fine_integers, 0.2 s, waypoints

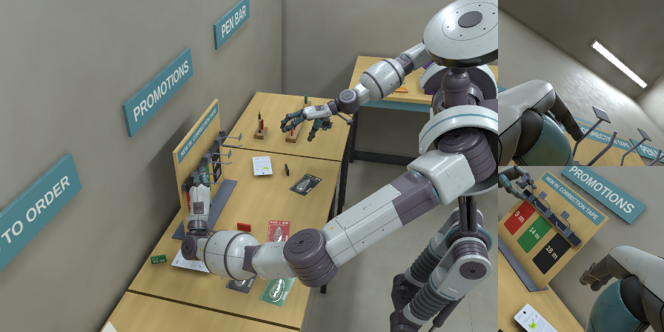R 583 -373 173, 56 11 -82, 71 45 54, 119, tips 21 -14 152, 33 128 154, 9 130 154. L 810 140 252, 33 -94 1, 0 -1 -100, 27, tips 21 -24 154, 22 -89 155, 9 -54 84. Base. Camera 247 1332 1183, 26 -79 -56, -96 -29 -4
58331,-37321,17311,13465,22689,5443,11900,2118,-1377,15182,3330,12797,15429,892,13013,15434,80979,14001,25228,-3532,20218,-20519,2685,2066,-2409,15355,2209,-8851,15540,891,-5416,8366,0,0,0

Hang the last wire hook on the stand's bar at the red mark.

58326,-37319,17312,13466,22689,5445,11900,2124,-1367,15246,3351,12978,15401,901,13039,15431,80974,14001,25236,-3532,20218,-20520,3476,2072,-1944,15353,2109,-9551,15540,891,-5416,8766,0,0,0
